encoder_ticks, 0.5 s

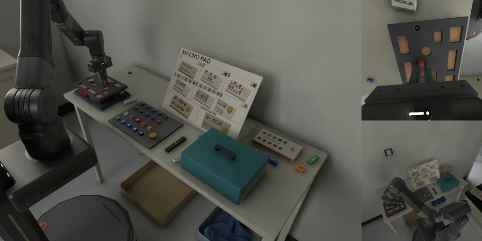R joints -41 47 90 0 43 129, 476 273 79, 0 0 -100, -100 -3 0, 11. Torso joints 450. Base. Camera -122 -829 759, 57 54 -62, 68 -73 -1
1584,2584,3067,2046,2540,3521,11,450,0,0,2048

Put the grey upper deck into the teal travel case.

1584,2594,3069,2048,2529,3519,22,450,0,0,2048
